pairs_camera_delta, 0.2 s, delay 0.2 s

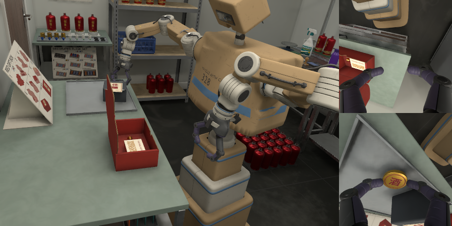R -295 -165 1646, -26 95 18, 86 31 -41, 47, tips 0 -33 131, 0 30 131. L 104 118 896, -32 78 54, 47 62 -62, 48, tips 0 33 130, 0 -32 131. Base. Camera 685, 10 -88 -47

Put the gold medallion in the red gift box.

R: position x=+3 y=-28 z=-14 rotation rx=-1.3 ry=-1.6 rz=+2.8 grip=-15 thumb thumb_x=+0 thumb_y=+10 thumb_z=-4 index index_x=+0 index_y=-16 index_z=-6 | L: position x=-1 y=+0 z=+0 grip=-1 thumb thumb_x=+0 thumb_y=+0 thumb_z=+0 index index_x=+0 index_y=+0 index_z=+0 | base forward=+0 left=+0 turn_left=+0.0
